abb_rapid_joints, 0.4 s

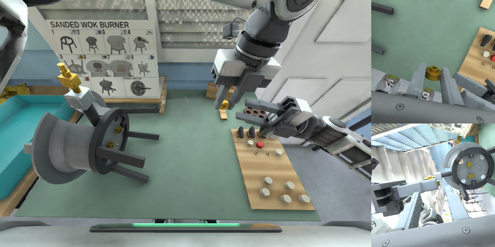R joints -13 62 -3 123 158 -48 -7, 341 -155 264, 22 97 14, 3 14 -99, 40. L joints 119 -9 -101 82 118 -87 91, 353 -100 275, 4 14 -99, 9 -99 -13, 25. Torso joints 419. Base. Head 0 52. Camera 115 0 497, 62 0 -79, 0 -100 0
T_ROB_R: MoveAbsJ [-13.3,62.2,-3.4,122.6,158.2,-47.5,-6.7], vmax, fine, tool0;
T_ROB_R: g_MoveTo 39.7;
T_ROB_L: MoveAbsJ [119.1,-9.4,-101.2,81.9,118.4,-87.4,90.7], vmax, fine, tool0;
T_ROB_L: g_MoveTo 24.6;
Set_torso [418.7];
Set_base [0.0,0.0,0.0];
Set_head [0.0,52.0];

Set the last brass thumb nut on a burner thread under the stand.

T_ROB_R: MoveAbsJ [-13.2,62.2,-3.5,122.7,158.2,-47.5,-6.7], vmax, fine, tool0;
T_ROB_L: MoveAbsJ [124.8,-10.8,-106.9,81.9,125.3,-82.7,136.5], vmax, fine, tool0;
T_ROB_L: g_MoveTo 0.0;
Set_head [0.1,51.9];
